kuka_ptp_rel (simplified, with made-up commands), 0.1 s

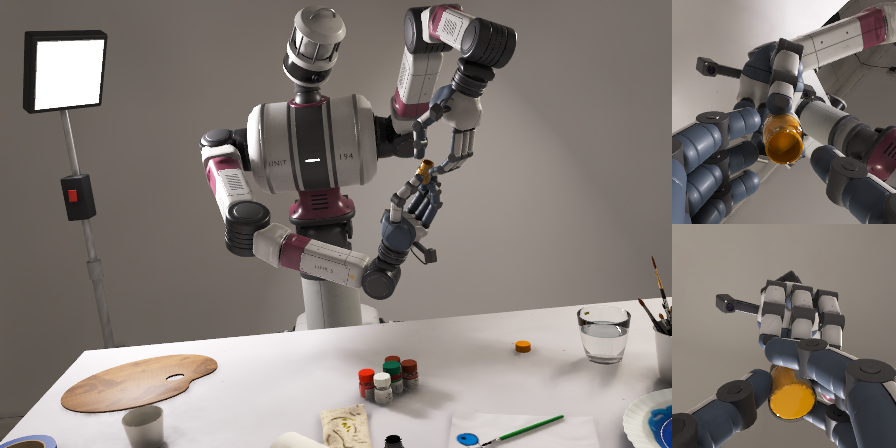R joints 78 -11 78 59 -98 80 -127, 578 224 336, 28 40 87, -63 77 -14, 19, tips 0 -15 143, 23 -2 142, 0 22 147, -23 16 147. L joints 152 7 -7 63 20 -101 40, 580 243 377, -34 -42 -84, -53 -65 54, 33, tips 0 26 145, 23 -24 147, 0 -24 147, -23 -23 147. Torso joints 152. Camera 1786 92 550, -97 -3 -22, -1 99 -10

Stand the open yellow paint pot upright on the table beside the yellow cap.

R: PTP_REL {A1 -0.01, A2 -0.04, A3 -0.01, A4 -0.07, A5 0.00, A6 0.00, A7 0.03}
R: GRIP(4.5)
L: PTP_REL {A1 -0.01, A2 -0.01, A3 0.01, A4 0.25, A5 -0.01, A6 0.24, A7 -0.08}
L: GRIP(23.7)
L: SET_thumb({thumb_x 0.0, thumb_y -1.3, thumb_z 0.0})
L: SET_index({index_x 0.0, index_y 1.5, index_z 0.0})
L: SET_middle({middle_x 0.0, middle_y 1.4, middle_z 0.0})
L: SET_ring({ring_x 0.0, ring_y 1.7, ring_z 0.0})
